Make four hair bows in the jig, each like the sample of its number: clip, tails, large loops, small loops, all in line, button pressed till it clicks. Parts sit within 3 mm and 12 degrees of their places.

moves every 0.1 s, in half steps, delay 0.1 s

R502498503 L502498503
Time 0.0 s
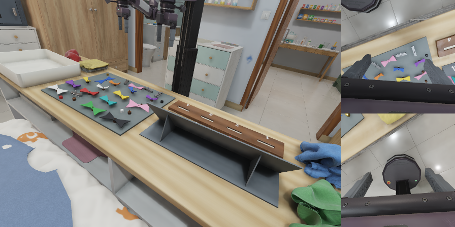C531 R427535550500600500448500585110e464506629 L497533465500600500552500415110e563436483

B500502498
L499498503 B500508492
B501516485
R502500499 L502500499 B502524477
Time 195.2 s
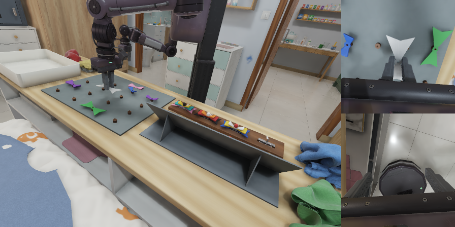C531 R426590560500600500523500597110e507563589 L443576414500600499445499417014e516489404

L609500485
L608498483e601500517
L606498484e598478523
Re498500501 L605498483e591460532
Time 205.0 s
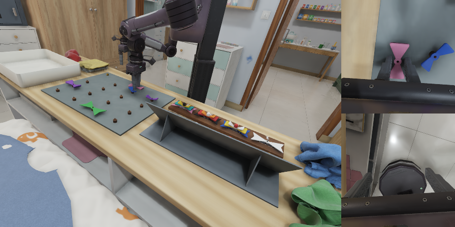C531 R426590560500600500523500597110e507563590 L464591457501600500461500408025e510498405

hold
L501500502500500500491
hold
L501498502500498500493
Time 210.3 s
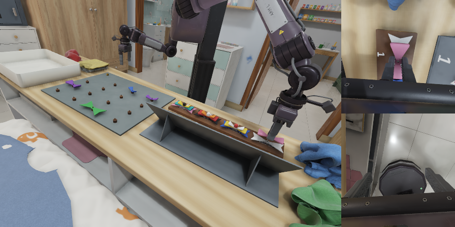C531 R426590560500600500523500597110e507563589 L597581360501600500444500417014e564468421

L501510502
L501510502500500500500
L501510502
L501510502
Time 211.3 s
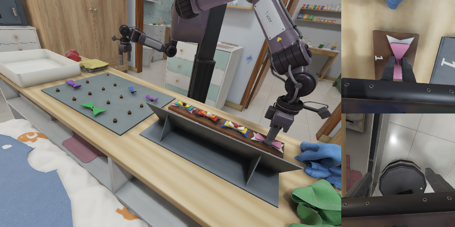C531 R426590560500600500523500597110e507563589 L597585360501600500444500417014e565471420

L501498502
hold
hold
L501486502
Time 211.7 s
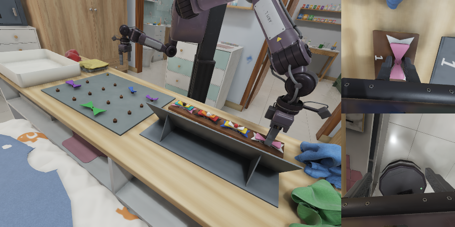C531 R426590560500600500523500597110e507563589 L596585360501600500444500417025e565471420

L499470503
L484456515500498500500
L461452527
L436464541500496500500
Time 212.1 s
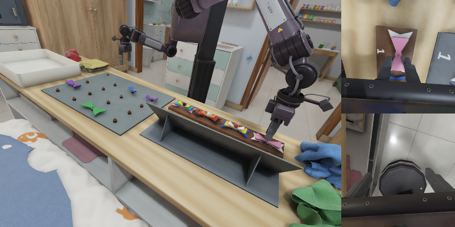C531 R426590560500600500523500597110e507563589 L594579361501600500445500417025e564466422

L416486551500494500500
L410498555501494502500
L410500555501494502500
L411500557500494500500
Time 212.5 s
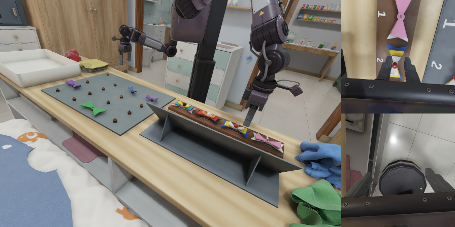C531 R426590560500600500523500597110e507563589 L578576371501600500447500415025e563453427

L409500558500494500500e481466512
L409500558501494502500e460464500
L408500556501494502500e461468499
L408500556501494502500e479480504
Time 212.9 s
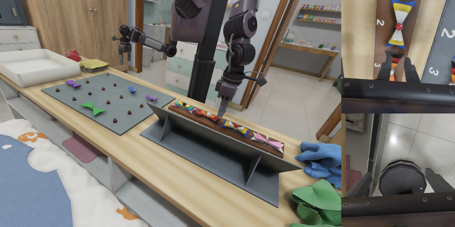C531 R426590560500600500523500597110e507563589 L555576384501600500452500412025e558444430

L411500557499494503500
L411500557500494500500
L411498557500494500500
L410500555501494502500
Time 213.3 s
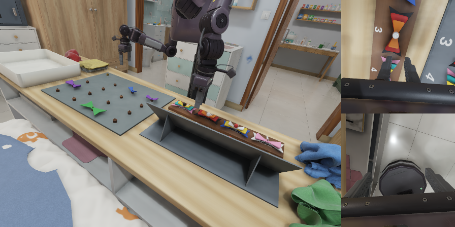C531 R426590560500600500523500597110e507563589 L537576395501600499456500410025e554441431

L410500555501494502500
L410500555500494500500
L411498557500494500500
L409500558500494500500
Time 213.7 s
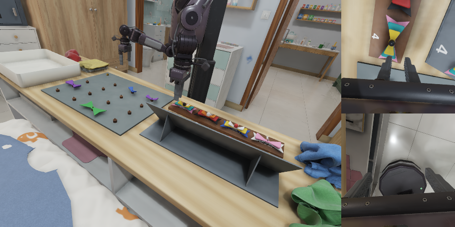C531 R426590560500600500523500597110e507563589 L517576407501600500460500408025e552443428

L411500557500494500500
L417500553501496502500
L429500545
L450500534500498500500
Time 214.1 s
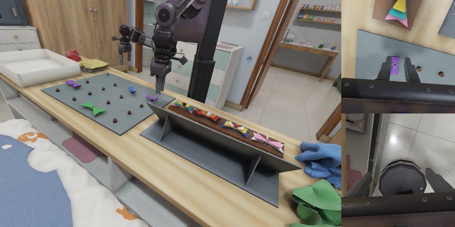C531 R426590560500600500523500597110e507563590 L495576420500600500464500407025e546450419

L469500522
L486498511
L498498504
hold
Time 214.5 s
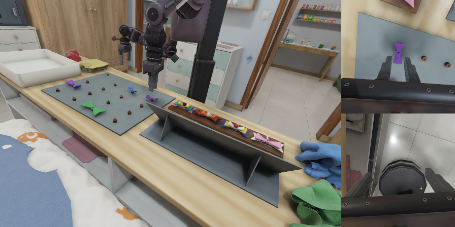C531 R426590560500600500523500597110e507563590 L489576424501600500465500406025e541455415

hold
hold
L500516500500502500500
L500532500
L502544499500502500500
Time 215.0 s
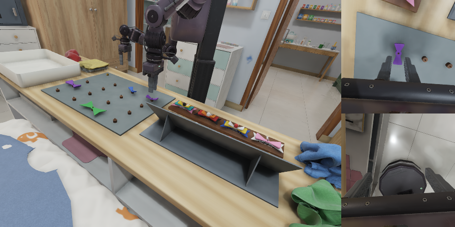C531 R426590560500600500523500597110e507563590 L489579423501600500464500407025e540456414

L504548500
L504536502
L502520503
L501506502498500501500
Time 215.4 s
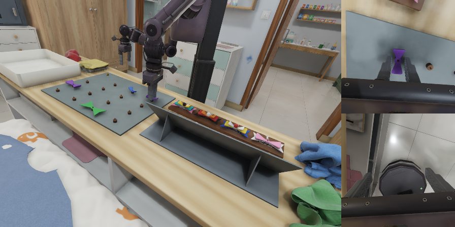C531 R426590560500600500523500597110e507563590 L489588423501600500463500407025e536462410

hold
hold
L501498502500500500491
hold
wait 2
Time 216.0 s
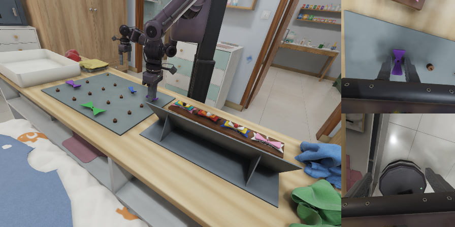C531 R426590560500600500523500597110e507563590 L489589423501600500463500407025e535462410

hold
L503498501500500500493
hold
hold
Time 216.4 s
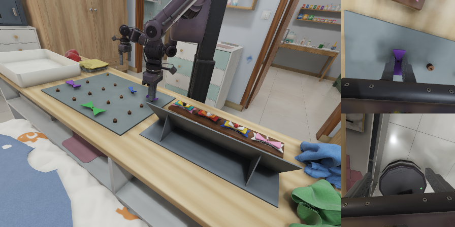C531 R426590560500600500523500597110e507563590 L489589423501600500463500407014e535462410

hold
L501500502500500500494
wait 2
L502486503498500501504
L504468502
L511444495
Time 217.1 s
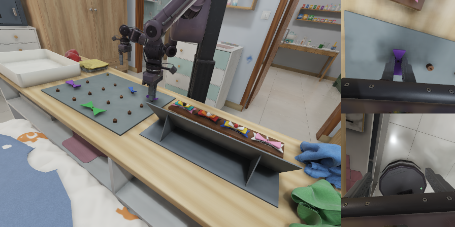C531 R426590560500600500523500597110e507563590 L489588423501600499463500407014e536462410

L527432487500502500500e548448538
L556454469501504502500
L584484454503504501500
L595496444500506500500
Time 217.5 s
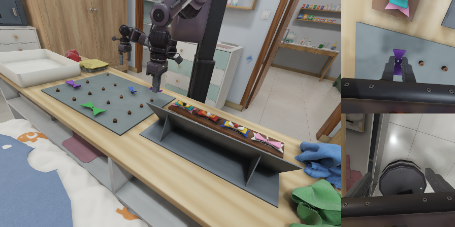C531 R426590560500600500523500597110e507563590 L495576420500600499462499408014e545451418

L597498443500506500500
L598498445500506500500
L596498446499506498500
L596498446497506499500
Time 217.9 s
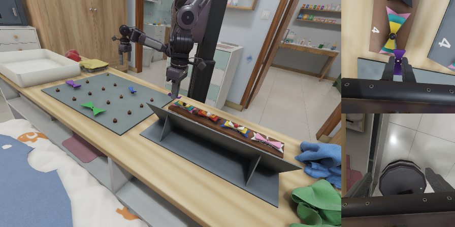C531 R426590560500600500523500597110e507563589 L516576407500600500458500409014e551443428

L598498445500506500500
L598498445500506500500
L596498446500506500500
L595498444497506499500
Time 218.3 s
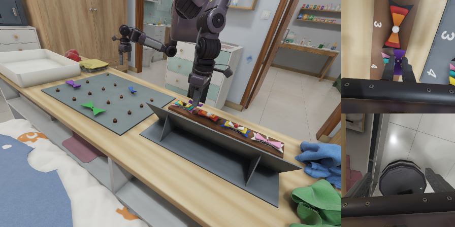C531 R426590560500600500523500597110e507563589 L537576395500600500453500411014e553441431

L596498446497506499500
L596498446500506500500
L596496446500506500500
L596498446500506500500
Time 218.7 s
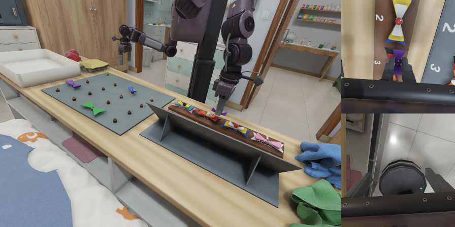C531 R426590560500600500523500597110e507563589 L558576382500600500449500414014e555444429

L596500446500506500500
L596504446499506498500
L592510446497504499500
L583516452
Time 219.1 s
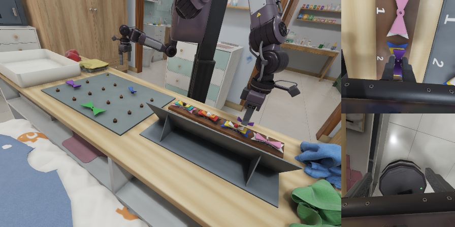C531 R426590560500600500523500597110e507563589 L579576370500600500445500416014e558452424

L572518461499502498500
L551512472
L530504483
L515500493
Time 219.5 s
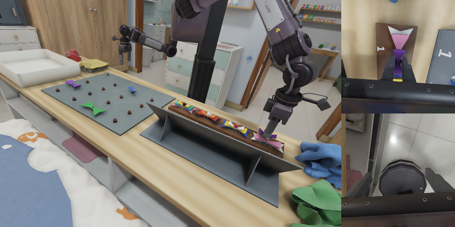C531 R426590560500600500523500597110e507563589 L594580362500600500444500417014e561464420

L506498501
hold
hold
L501506502
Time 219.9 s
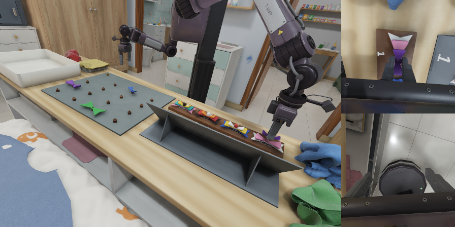C531 R426590560500600500523500597110e507563589 L596580360501600500444500417014e562466420

L501512502e510516501
L499514503
L499512503
L501510502
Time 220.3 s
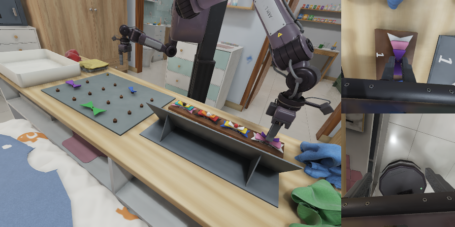C531 R426590560500600500523500597110e507563589 L596583360501600500444500417014e563468420

L501508502e509516499
L501504502
hold
hold
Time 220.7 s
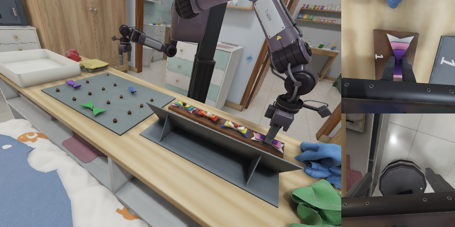C531 R426590560500600500523500597110e507563589 L596585360501600500444500417014e564470420

L501498502500500500511
hold
hold
hold
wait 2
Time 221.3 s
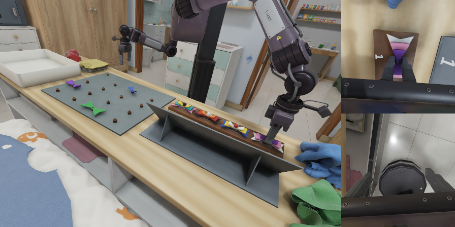C531 R426590560500600500523500597110e507563589 L596585360501600500444500417021e564470420

L500496504
L500482504
L498466504
L475458516
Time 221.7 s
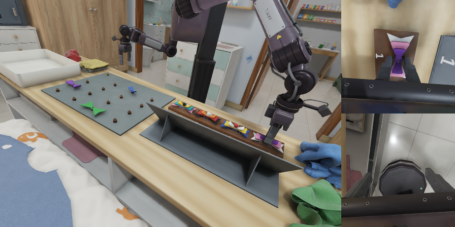C531 R426590560500600500523500597110e507563589 L596584360501600500444500417025e564469420

L447460532
L424474544
L409490551
L403500552501500502500
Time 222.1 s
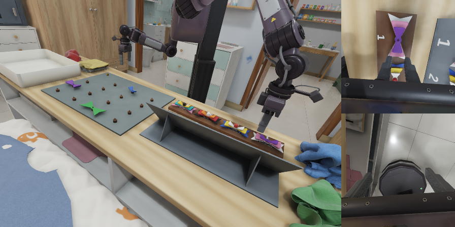C531 R426590560500600500523500597110e507563589 L586576366501600499444500417025e562456424

L403500552
L403500552
L403500552
L405500551
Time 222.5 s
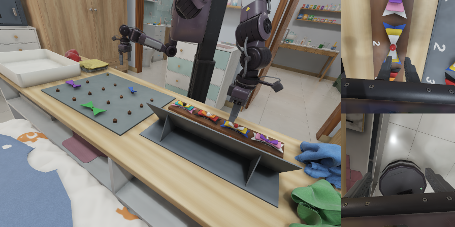C531 R426590560500600500523500597110e507563589 L566576376501600500444500417025e559447429

L405500551
L404500550
L401500549
L401500549
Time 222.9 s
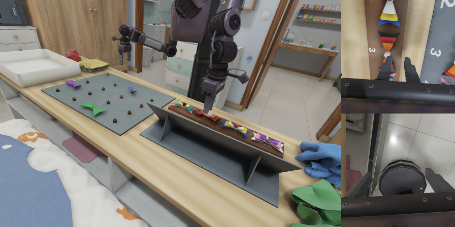C531 R426590560500600500523500597110e507563589 L542576388501600499444500417025e557444430

L402498548
L401498546
L401500546
L401500546
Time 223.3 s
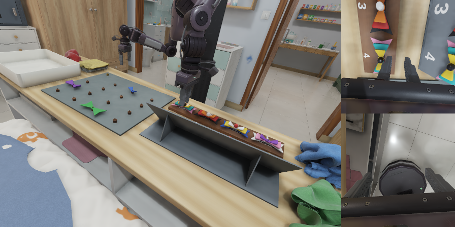C531 R426590560500600500523500597110e507563589 L520576398501600500444500417025e553445427

L401500546e475536461
L401500546
L400498547
L405498551
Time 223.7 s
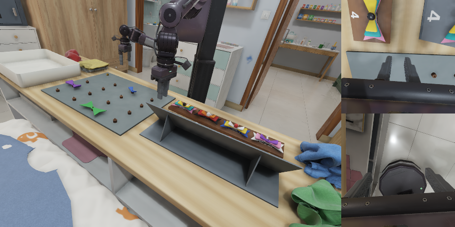C531 R426590560500600500523500597110e507563590 L498576408501600500444500417025e547452419

L408500556
L410500564
L415500571
L423500577
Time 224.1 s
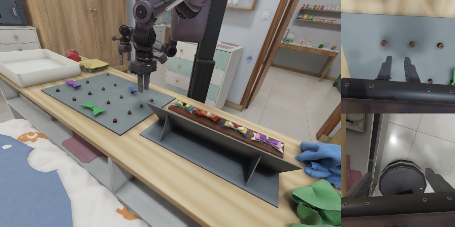C531 R426590560500600500523500597110e507563590 L479576418501600500444500417025e536464409

L433498578
L456498557
L477498531
L488498519
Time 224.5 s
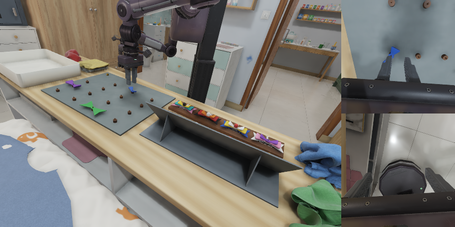C531 R426590560500600500523500597110e507563590 L462576434501600500444500417025e524483404

L490498518
L487498517
L487500517
L488500519
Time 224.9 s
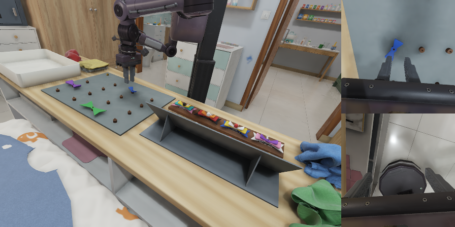C531 R426590560500600500523500597110e507563590 L459576438500600500444500417025e520488404

L488498519
Re498500501 L488498519e478518502
L488500519e475508502
L482498523e468504502
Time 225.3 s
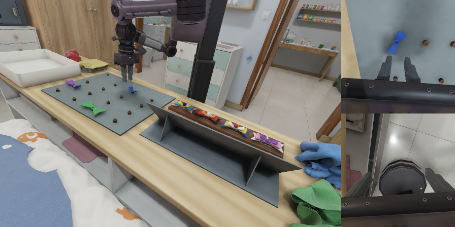C531 R426590560500600500523500597110e507563590 L456577442501600500444500417025e516493404

L477498531e456504505
L471498537e448500507
L471498540e445500511
L469498544e440498514
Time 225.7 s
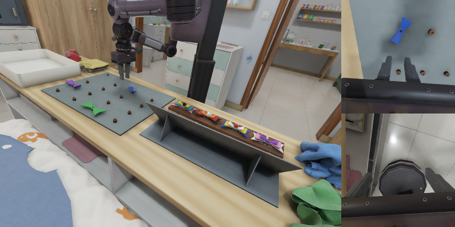C531 R426590560500600500523500597110e507563590 L451577448500600500444500417025e507494405

L454498562e419500525
L437498580e397496539
Re500496496 L433498588e391486553
L432498586e397474561
